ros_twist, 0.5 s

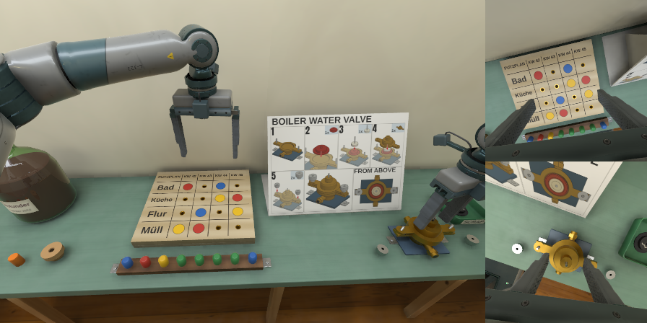R 517 -469 90, 0 0 -100, 29 -96 0, 70. L 625 114 208, 0 0 -100, 0 -100 0, 128. Base. Camera 142 2 565, 78 4 -62, 4 -100 0

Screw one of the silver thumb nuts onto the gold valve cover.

right_twist: {linear: {x: -0.045, y: 0.123, z: 0.086}, angular: {x: 0.01, y: 0.00, z: 1.39}}
right_gripper: {position: 0.058}
left_twist: {linear: {x: 0.000, y: 0.000, z: 0.000}, angular: {x: 0.00, y: 0.00, z: 0.00}}
left_gripper: {position: 0.128}
cmd_vel: {linear: {x: 0.000, y: 0.000}, angular: {z: 0.000}}
